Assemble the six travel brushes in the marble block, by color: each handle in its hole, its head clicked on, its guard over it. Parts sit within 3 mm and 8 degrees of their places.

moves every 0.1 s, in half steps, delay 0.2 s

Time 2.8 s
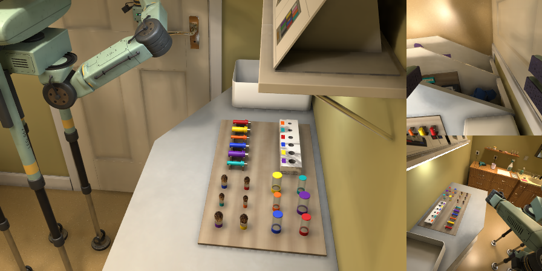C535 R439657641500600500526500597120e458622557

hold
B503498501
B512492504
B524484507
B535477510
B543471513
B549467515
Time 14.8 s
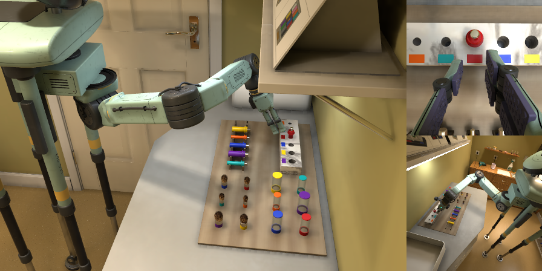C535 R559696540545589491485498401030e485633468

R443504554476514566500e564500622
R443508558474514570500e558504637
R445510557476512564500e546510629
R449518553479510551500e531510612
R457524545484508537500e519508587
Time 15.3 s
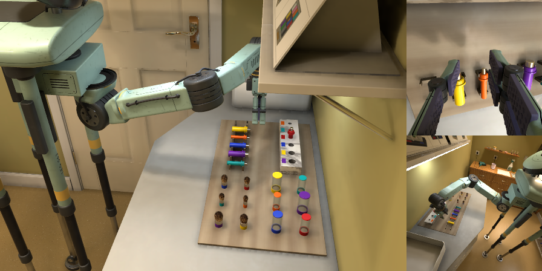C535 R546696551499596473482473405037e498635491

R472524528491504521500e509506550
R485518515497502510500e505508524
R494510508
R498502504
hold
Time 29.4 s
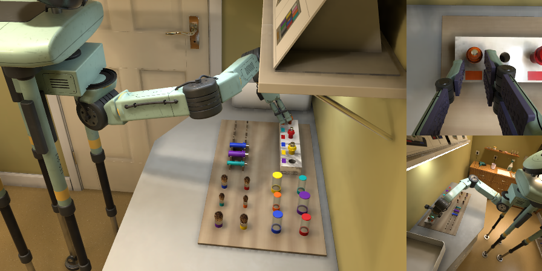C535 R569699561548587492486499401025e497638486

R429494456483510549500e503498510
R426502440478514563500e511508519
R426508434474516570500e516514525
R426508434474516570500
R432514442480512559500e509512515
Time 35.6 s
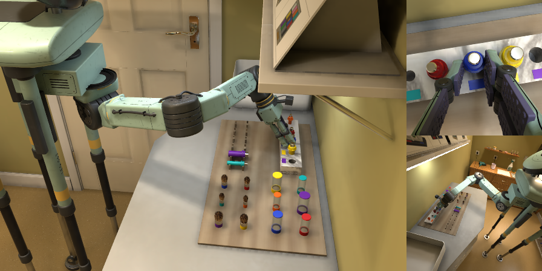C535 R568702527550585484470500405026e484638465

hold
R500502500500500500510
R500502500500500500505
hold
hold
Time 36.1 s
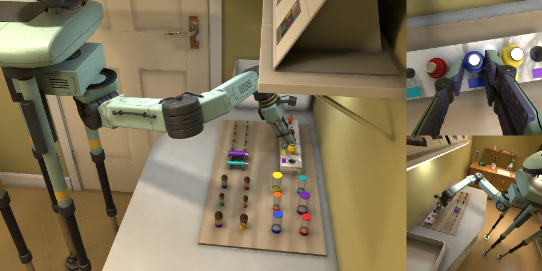C535 R568702527547587486471500404026e485639465

hold
R494496500
R484490503
R466478504
R450470507498500504508
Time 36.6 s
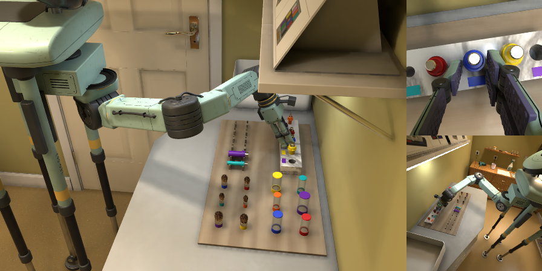C535 R567701527546587486471500404031e484639464

R442470504495500514500
R438480502492502529500e500484508
R436490494487502547500e520496525
R435500490484502561500
R435506490482502569500
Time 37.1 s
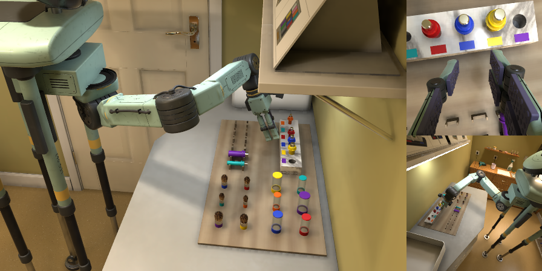C535 R553695528534592481471492405039e481633463

R433508490480502571500
R437514490482500563500
R445522491485500549500e524510537
R457524493490502533500e513502523
R472520494495502516500e505498510
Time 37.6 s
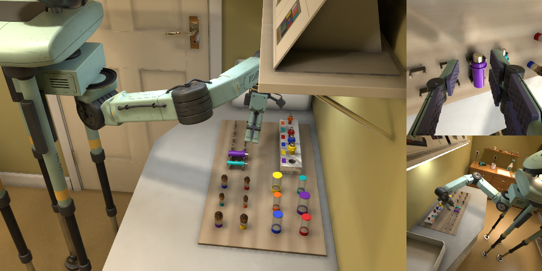C535 R536698525480592467483463409039e490635475

R486512497498500508500e500496504
Re500498502
hold
hold
R496512496
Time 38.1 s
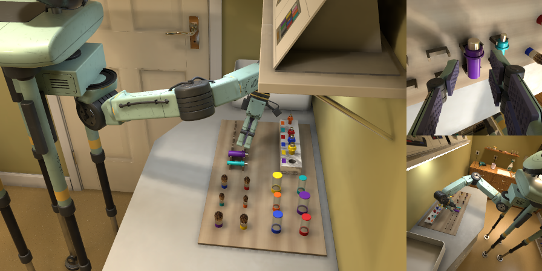C535 R531701524468588464487458410039e492635478

R492524493498500498500
R489534487
R489534487
R491526489
R494516494502500500483
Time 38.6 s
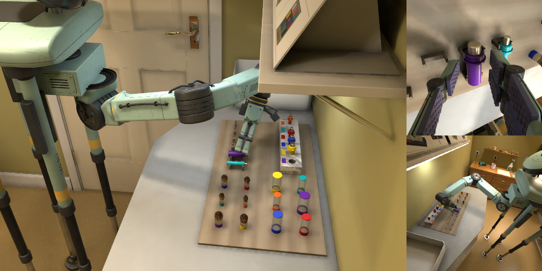C535 R529706522469588463487457411038e492636476

hold
hold
hold
hold
hold
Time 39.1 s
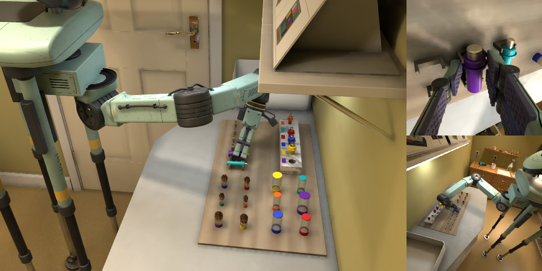C535 R528709521469588463487458410030e491638474

hold
R502494500500500498500
R504482500500500494500
R512462499499498478500
R522448495500498462500
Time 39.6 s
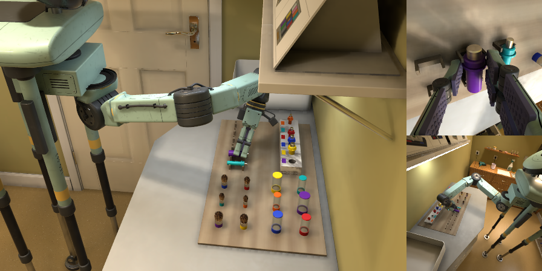C535 R528708521470588463487458410030e491637474

R535446488498496442500
R543458481498496430500e449476447
R552476473497494424500e458524432
R560490464499494422500e458534432
R562496462497496422500e459522444
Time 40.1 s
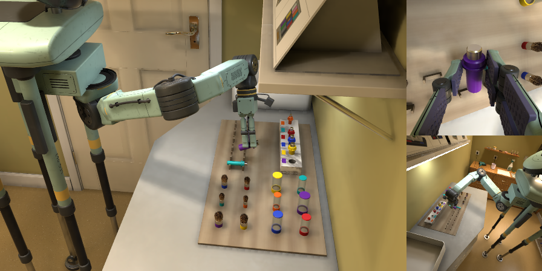C535 R535698519507592461473465410030e482627467

R560494464497496424500e467544448
R560496464497494426500e473556452
R562498468498494432500e482544467
R565500474499496444500e495518490
R563504482500496460500e506514502
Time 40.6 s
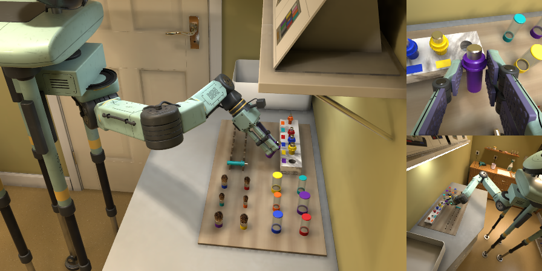C535 R551695509566565462460487409030e472638452

R553506487498498474500
R536506492499498486500
R518504495
hold
hold
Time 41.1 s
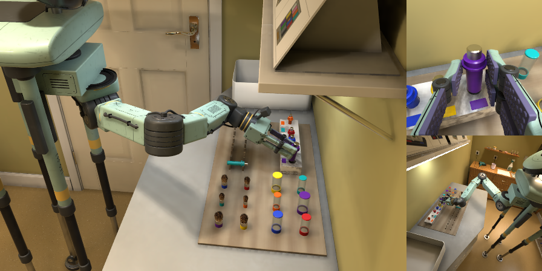C535 R565696505585539464461500408030e473643451

hold
R500502500
R502504500
R502508500
R502510500
R498510500500500504500
R494510500505496512500
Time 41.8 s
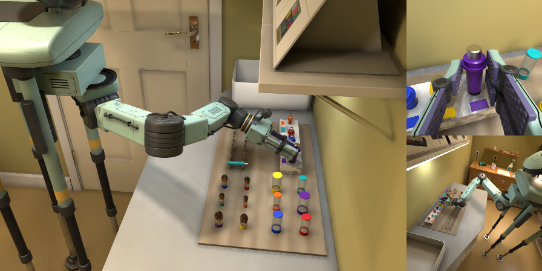C535 R566697505585539464461500408030e473644451

R492508500509490521500
R492508500512486531500
R494508500512486537500
R496508500512484539500
R498506498512484539500
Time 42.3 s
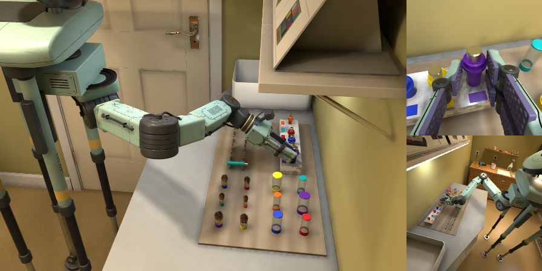C535 R565699505580552471466500406030e470642449

R498504498510484539500
R500504498508486538500
R500506498508486538500
R500504500506488532500
R500502500503492518500e511496509
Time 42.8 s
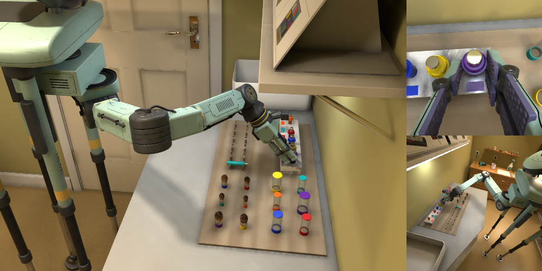C535 R564701504560579488480500402030e466637448

hold
hold
R498500500500502500510
R498500500500500500505
R500500500500500500500
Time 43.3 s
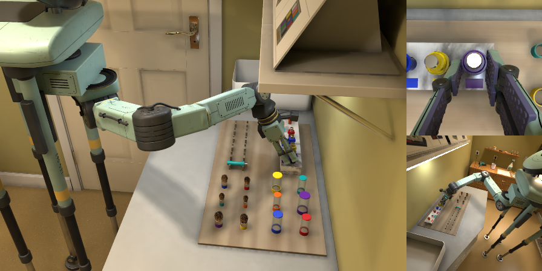C535 R565702504548587493486500401030e468637449

hold
R500500500
R492496500
R482490503
R466480506
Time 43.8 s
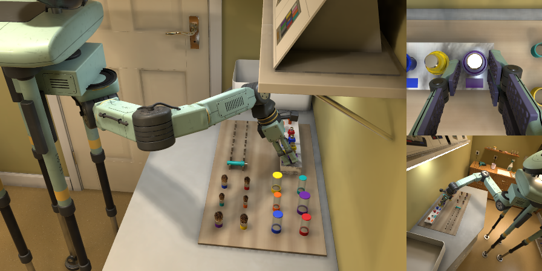C535 R565702504548587493486500401035e468637449

R450470507498500502496e475484489
R440472508495502514500e488488497
R439480512490506529500e517500511
R439492514483510547500e548496537
R439502514478512561500
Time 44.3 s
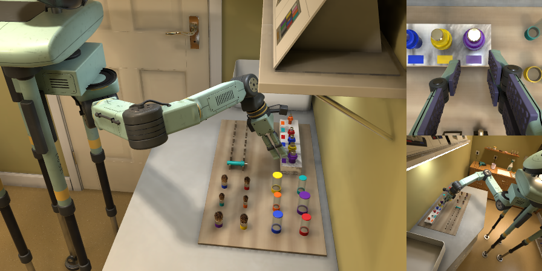C535 R554696506545589491485498401035e463634447

R439506516474514568500
R441506516474514568500
R441512516478512559500e565492574
R447522515481510549500e548502557
R459524511488506533500
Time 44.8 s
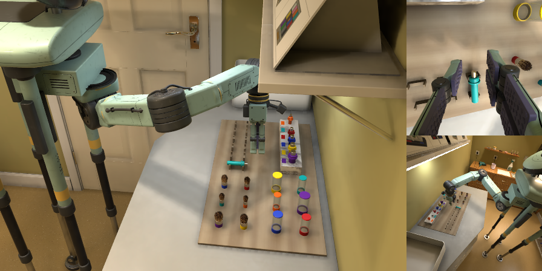C535 R538696509495596471483471406031e479631462

R474522508493504518500
R486514503
hold
hold
hold
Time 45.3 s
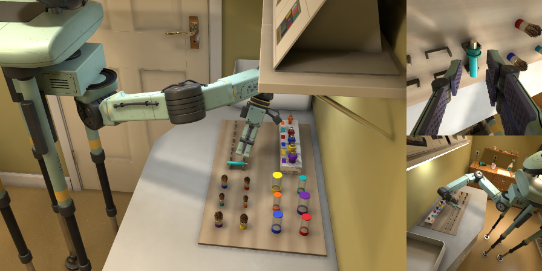C535 R529701512469587463487458410031e486632470

R496512496
R492524493
R489532487
R489534485
R491526489
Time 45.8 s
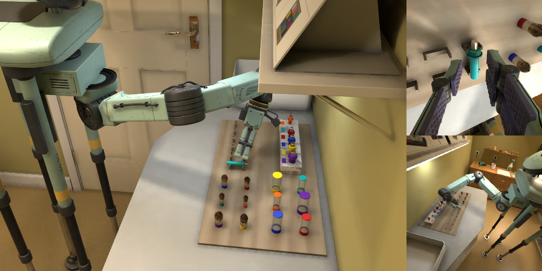C535 R528704511469588463487458410031e486633469

R496514496500500500483
hold
hold
R500500500
hold
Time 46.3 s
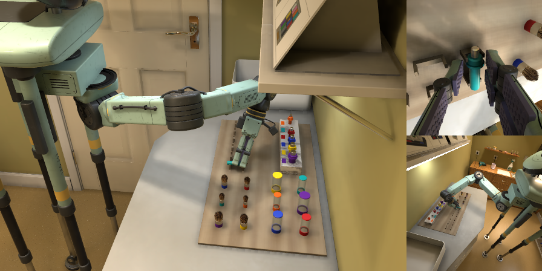C535 R526709509469587463487457410025e485636467

hold
R500500502
R500494502502498498500
R502484502502498494500
R508466502499498482500
